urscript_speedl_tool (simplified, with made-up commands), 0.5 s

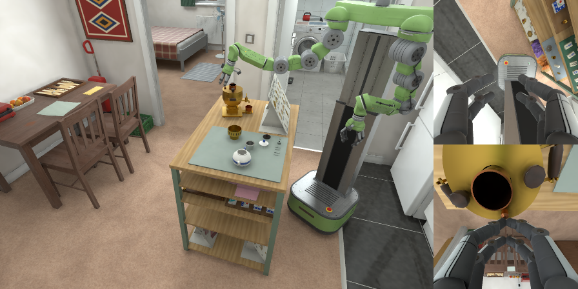R 33 695 1711, -33 94 10, -28 0 -96, 0, tips 19 -5 147, 18 8 147, -18 6 147, -18 -6 147. L 764 858 1210, 0 100 0, -63 0 77, 40, tips 18 28 146, 18 -28 146, -18 -28 146, -18 28 146. Base. Camera 1794, -1 58 81, 100 2 0

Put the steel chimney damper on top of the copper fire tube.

right: speedl(in_tool([0.040, 0.091, -0.039, 0.03, 0.05, 0.01]), a=5)
right: rq_move(192)
right: set_thumb([0.000, -0.044, 0.002])
right: set_index([0.000, 0.040, 0.004])
right: set_middle([0.000, 0.044, 0.004])
right: set_ring([0.000, -0.042, 0.004])
left: speedl(in_tool([0.000, 0.000, 0.000, 0.00, 0.00, 0.00]), a=5)
left: rq_move(174)
left: set_thumb([0.000, 0.000, 0.000])
left: set_index([0.000, 0.000, 0.000])
left: set_middle([0.000, 0.000, 0.000])
left: set_ring([0.000, 0.000, 0.000])
set_base([0.000, 0.000, 0.000])
